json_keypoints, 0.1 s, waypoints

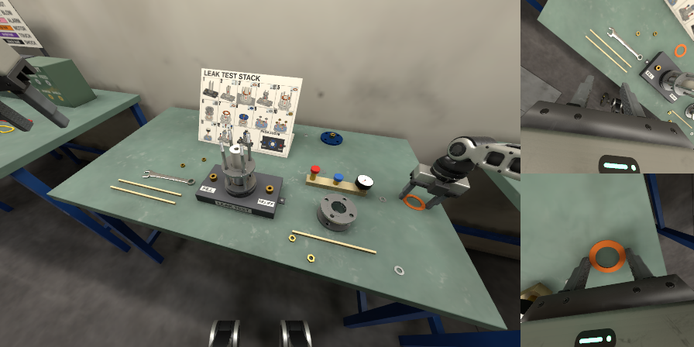R 452 -508 812, 0 0 -100, -51 -86 0, 63. L 404 391 1122, 27 5 -96, 19 -98 0, 49. Base. Head 0 46. Camera 121 0 1279, 70 0 -72, 0 -100 0
{"right": {"points": [452.4, -507.6, 932.1, 473.4, -472.4, 812.0, 430.9, -543.2, 812.2]}, "left": {"points": [372.0, 385.4, 1237.3, 410.6, 357.8, 1121.9, 397.4, 425.1, 1121.8]}, "base": [0.0, 0.0, 0.000], "head": [-0.001, 0.800]}

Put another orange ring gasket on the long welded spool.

{"right": {"points": [452.4, -506.5, 940.6, 472.4, -472.3, 820.5, 431.9, -541.3, 820.7]}, "left": {"points": [372.0, 385.3, 1236.8, 410.6, 357.7, 1121.4, 397.4, 425.0, 1121.2]}, "head": [0.013, 0.802]}
